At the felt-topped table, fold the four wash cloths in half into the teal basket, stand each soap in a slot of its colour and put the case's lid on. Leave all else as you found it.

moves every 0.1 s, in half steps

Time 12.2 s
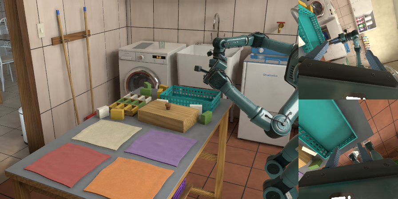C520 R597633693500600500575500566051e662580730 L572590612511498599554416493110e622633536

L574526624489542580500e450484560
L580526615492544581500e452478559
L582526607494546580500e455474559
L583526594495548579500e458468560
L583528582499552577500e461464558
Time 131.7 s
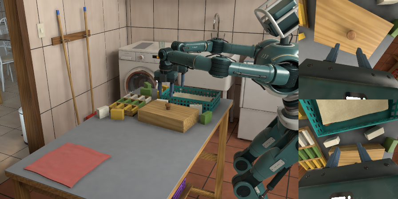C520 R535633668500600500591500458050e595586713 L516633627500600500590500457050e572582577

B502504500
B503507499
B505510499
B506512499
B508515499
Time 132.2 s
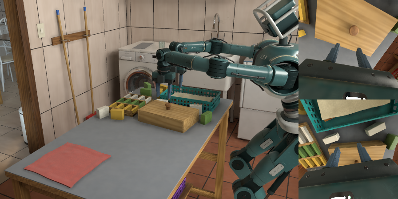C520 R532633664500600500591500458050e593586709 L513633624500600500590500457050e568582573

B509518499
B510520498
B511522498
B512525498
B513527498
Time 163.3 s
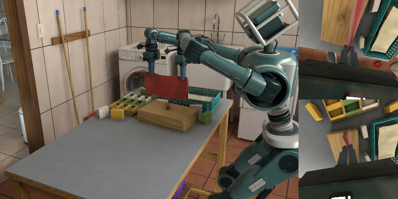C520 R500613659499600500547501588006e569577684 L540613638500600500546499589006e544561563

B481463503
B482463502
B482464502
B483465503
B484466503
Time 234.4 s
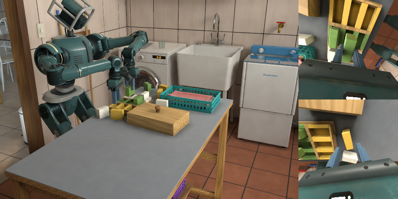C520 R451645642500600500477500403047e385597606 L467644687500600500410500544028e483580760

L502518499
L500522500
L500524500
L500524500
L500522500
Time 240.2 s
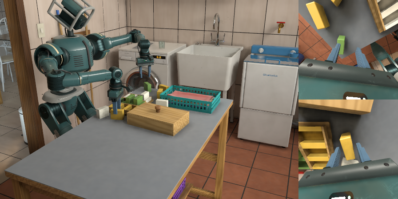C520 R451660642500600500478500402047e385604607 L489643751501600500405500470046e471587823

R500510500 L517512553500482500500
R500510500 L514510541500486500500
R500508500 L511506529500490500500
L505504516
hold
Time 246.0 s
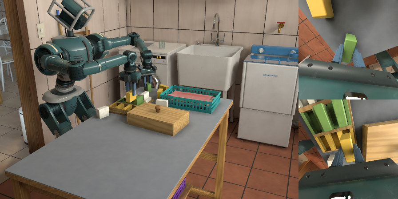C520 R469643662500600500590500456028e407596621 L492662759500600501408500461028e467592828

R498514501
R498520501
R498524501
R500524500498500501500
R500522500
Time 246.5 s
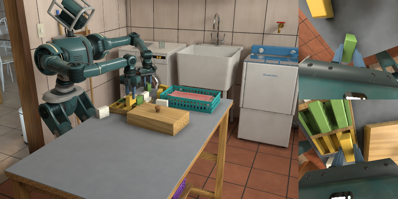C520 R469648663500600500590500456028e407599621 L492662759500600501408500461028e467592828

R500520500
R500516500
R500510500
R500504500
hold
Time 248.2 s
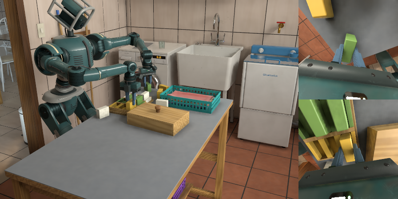C520 R469658663500600500590500457028e406603621 L492662759500600501408500461028e467592828

R500510500
R500510500
R500510500
R500506500
R500500500
hold
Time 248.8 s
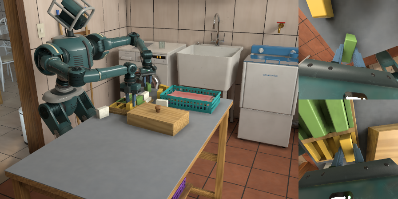C520 R469659663500600500590500457028e406604621 L492662759500600501408500461028e467592828

hold
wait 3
R500500500500500500514
R500500500501500502509
hold
hold
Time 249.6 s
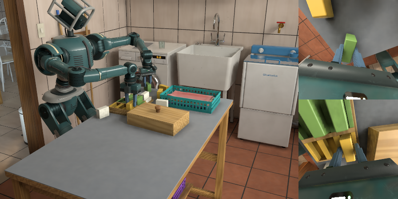C520 R469659663500600501590501457037e406604621 L492662759500600500408500461028e467592828

hold
hold
R500490500 L500486500
R500478500 L500472500
R500464500 L500456500
R496456498 L499446498500502500500
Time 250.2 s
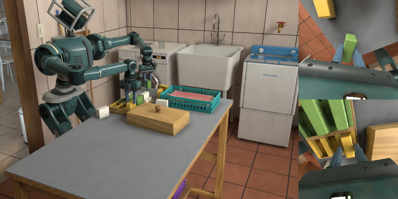C520 R469653663500600501590501457037e406602621 L492655759500600500408500461028e466591829

R486452492499504498500 L494438487500510500500
R471452485497508499504 L487438475500518500500
R457458477498508501500 L477446460500524500500
R446468470500508500500 L472458449500526500500
R444482472500508500500 L469476444500526500500
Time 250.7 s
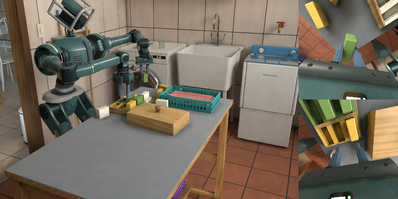C520 R458643657501600499587499451041e399597615 L487641749501600500402501479028e470587824

R448492474501510502500 L469490444501526502500e529476456
R452496476501510502500 L468498442499526503500
R449498476500508500503 L466498439498526501500
R449500476500508500500 L462498436500526500500
R452500476501508502504 L462498436500526500500
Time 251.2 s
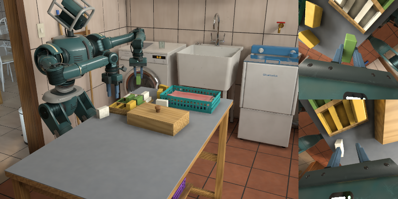C520 R444642651501600500582499443045e386597607 L477640733500600501400500504028e478582809

R454500480499508503500 L463498434498526501500
R458498482498510501500 L463498434498526501500
R463498486500510500500 L463498434500526500500
R466500488500508500500 L464498433499524498500e515486427
R470502490500506500500 L465500434499520498500e511486427
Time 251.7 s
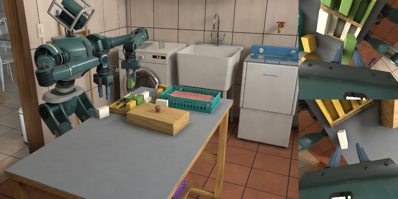C520 R434642647500600499578499437045e375597602 L468640716500600500403500526028e483579789

R472502494501506502500 L468502438498518501500e507492429
R476502496501506502500 L468506438498516501500
R479504497500506500500 L468508438500512500500
R485504498500504500500 L470508441500510500500
R487504499500504500500 L474508448498510501500
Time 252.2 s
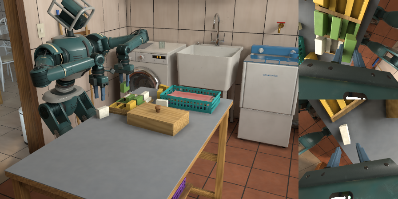C520 R428642646500600500574500433045e369597601 L458642698500600500408500540028e484579769

R491502501 L482508460498508501500
R494502502500502500500 L486506471500506500500
L493502485
hold
R500500500
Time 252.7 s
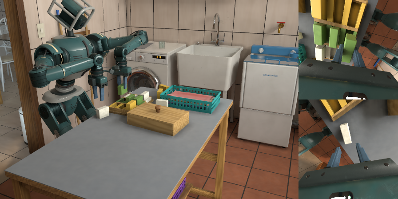C520 R427643646500600500573500432045e367598601 L455643693500600500410500543028e483580762

L500498500
L500500500
L500504500
L500508500
L500514500
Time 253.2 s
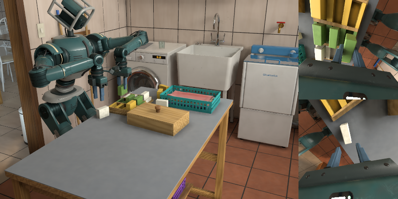C520 R427643646500600500573500432045e367598601 L455644693500600500410500543028e483580762

L500518500
L500522500500502500500
L500524500
L500524500
L500520500
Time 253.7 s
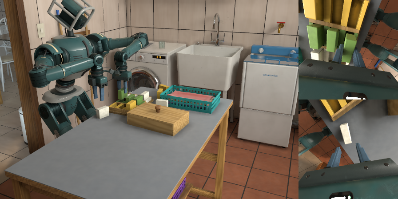C520 R427643646500600500573500432045e367598601 L455650693500600500410500544028e484583761

L500516500
L500512500
hold
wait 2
L500502500
L499506498497498499500
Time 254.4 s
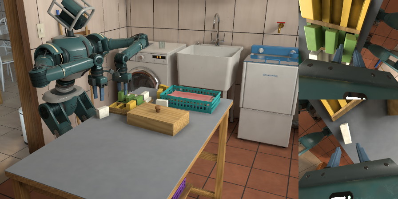C520 R427643646500600500573500432045e367598601 L455653693500600500410500544028e484585761

L497510499
L498510501500500500500
L500510500
L500510500
L500512500
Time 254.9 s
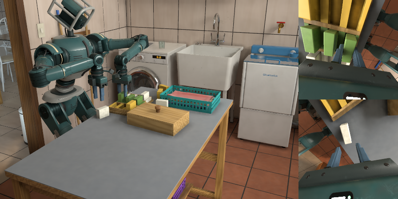C520 R427643646500600500573500432045e367598601 L455655693500600500410500544028e484586761

L500512500
L500510500
L500510500
L500510500
L500510500
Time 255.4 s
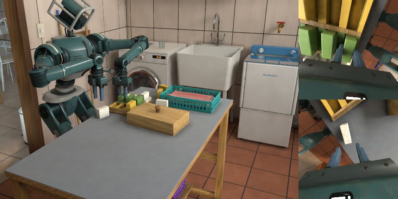C520 R427643646500600500573500432045e367598601 L455659693500600499410500544028e484588760

L500506500
L500500500
hold
hold
hold
hold
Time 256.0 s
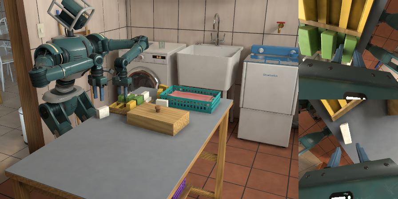C520 R427643646500600500573500432045e367598601 L455659693500600500410500544028e484588760

hold
L500500500500500500514
L500500500500500500509
hold
hold
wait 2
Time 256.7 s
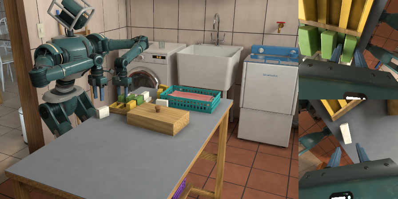C520 R427643646500600500573500432045e367598601 L455659693500600500410500544037e484588760

L500486500
L500472500
L500460500
L504454502500496500503
R503504505 L515452516500490500500
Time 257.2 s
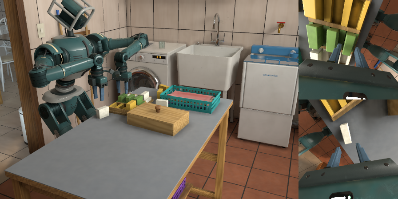C520 R427643646500600500573500432045e367598601 L455651693500600500410500543039e484584762

R508510509 L529452531500486500500
R509512511 L543462542501484502500
R508514509 L548476546501480502500
R504514507 L551488546500476500500
R503512505 L549494544500474500503
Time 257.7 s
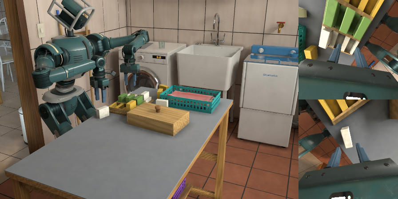C520 R428646648500600500573500432045e370599601 L468642705500600499403500524040e485581777

R503512505 L549498544500472500500
R503514505 L551500543502472499500
R503514505 L552500545502472499500e493498549
R503512505 L552500545500472500500e491496546
R502514503 L555498546500472500500
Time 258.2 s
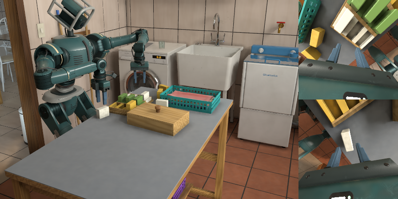C520 R429650649500600500573500432045e372601602 L481642716500600499400500500043e484581791

R502514503 L557498545500472500503
R502514503 L557500545502472499500
R502514503 L555500546502472499500
R501516502 L555500546500472500500
R501516502 L554500544500472500500
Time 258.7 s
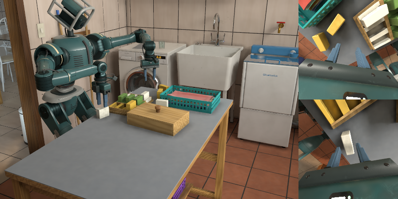C520 R430654650500600500573500432045e372603602 L496642728500600499404500473046e481583802

R500518500 L556500543500472500500
R500518500 L555500541502470499500
R502518499 L552504541502470499500
R502518499 L551506539500470500500
R500520500 L547508537500470500500
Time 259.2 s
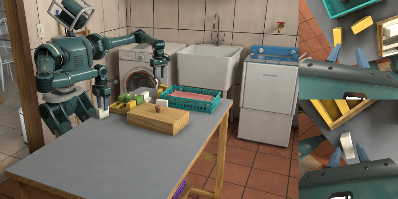C520 R430659650500600500573500432045e372605602 L513642740500600500417499445046e479585807

R500518500 L542510533500474500500e497500507
R500514500 L532508525500480500500
R500510500 L522504517501486497500
R500506500 L511504510501492497500
hold
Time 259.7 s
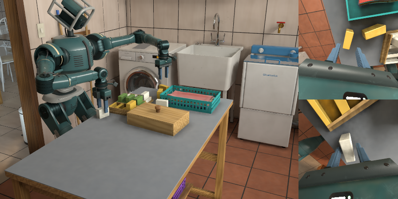C520 R430662650500600500573500432045e372606603 L519644745500600500426500433046e479585809

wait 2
R500500500500500500460
R500500500500500500460
R500500500500500500460
R500500500500500500466
hold
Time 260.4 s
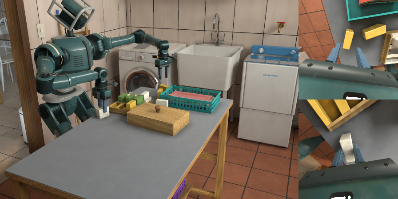C520 R430662650500600500573500432028e372606603 L519644745501600500426500433046e479585809

hold
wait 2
R500488500 L502502499
R500474500 L502506499
R500460500 L502512499501500502500
R500452500 L504514500
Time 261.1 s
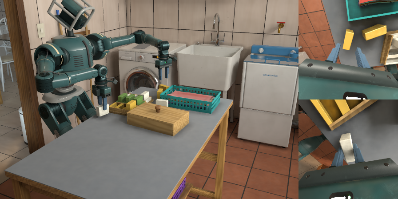C520 R430657650500600500573500432028e372604602 L519645745500600500426500433046e479586808

R501448502 L504516500
R503446505500496500500 L502516499
R512448516500494500500 L500516500
R524452527501492502500 L500516500
R535462537501490502500e555476520 L500516500
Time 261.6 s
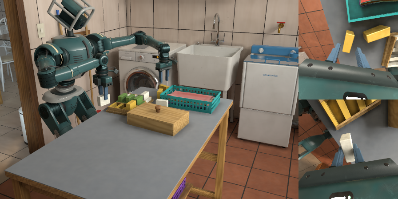C520 R433643653500600500576500435028e378599604 L520650745500600500426500433046e479587807

R538474542500490500500 L500516500
R537486543499492498500 L500514500
R535494544499494498500 L500512500
R535498544500494500500 L500510500
R536498546502494499500 L500510500
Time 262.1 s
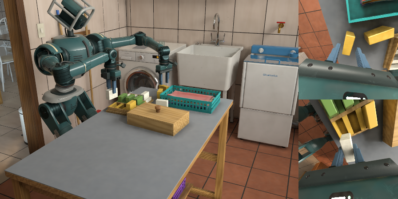C520 R443640665500600500581500441028e393596611 L520653745500600500426500433046e480589807

R537498547502494499500 L500510500
R535498549500494500500 L500508500
R537498550500494500500 L500508500
R537500550500494500500 L500508500
R537500550500492500500 L500508500
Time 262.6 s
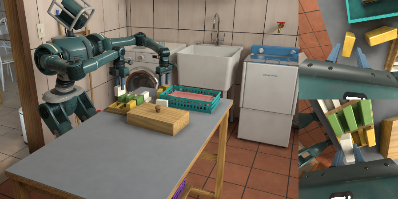C520 R452639677499600500584501445028e407595621 L520656745500600500426500433046e480590807

R538498552501492497500 L500510500
R539498551501494497500 L498510501
R538498549500494500500 L498510501
R538500549500494500500 L500510500
R538500549499494498500 L500510500
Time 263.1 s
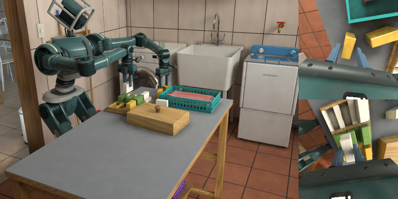C520 R463639691499600500587501451028e418594634 L520658745500600500426500433046e480591807

R535502549499494498500 L500510500
R534504547502494499500 L500510500
R534508542502496499500 L500510500
R531510537500496500500 L500510500
R524508530 L500508500
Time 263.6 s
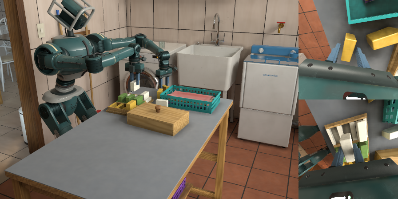C520 R473641703500600500589500455028e425594648 L520661745500600500426500433046e480592807

R516504521 L500506500
R508502509502498499500 L500502500
hold
R500500500
hold
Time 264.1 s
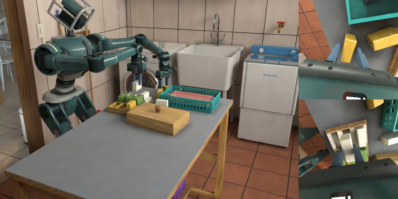C520 R476642707500600501590500457028e426594651 L520662745500600500426500433046e480592806

L500500500500500500460
L500500500500500500460
L500500500500500500460
L500500500500500500466
hold
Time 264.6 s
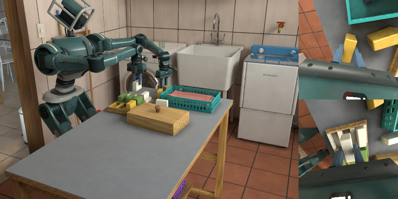C520 R476642707500600501590500457028e426594651 L520662745500600500426500433028e480592806

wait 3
R500504500
R500510500
R498516501
R498520501497500499500
R498524501
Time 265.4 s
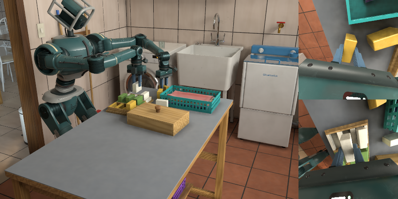C520 R476645707500600500590500457028e426596651 L520662745500600500426500433028e480592806

R498528501
R499526498
R499522498
R500518500500502500500
R500514500
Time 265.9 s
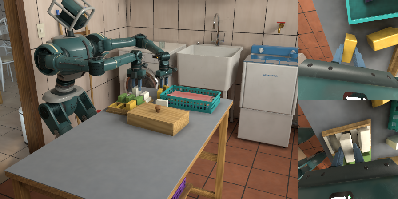C520 R476652707500600499590500456028e426599651 L520662745500600500426500433028e480592806

hold
hold
hold
R502502499
R502506499500498500500
R500510500
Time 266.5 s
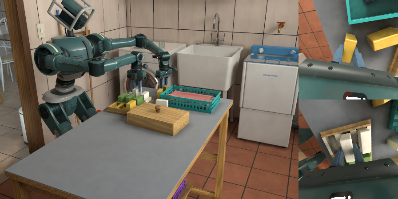C520 R476653707500600499590500456028e426600651 L520662745500600500426500433028e480592806

R498510501
R498510501
R500510500
R500512500
R500512500
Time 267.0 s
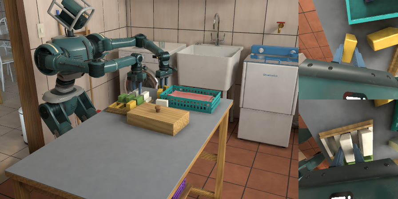C520 R476656707500600499590500457028e426602651 L520662745500600500426500433028e480592806

R500510500
R500510500
R500510500
R500510500
R500508500
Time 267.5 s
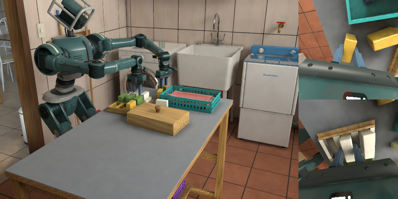C520 R476659707500600500590500457028e426603652 L520662745500600500426500433028e480592806

R500500500
hold
hold
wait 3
R500500500500500500514
R500500500500500500509
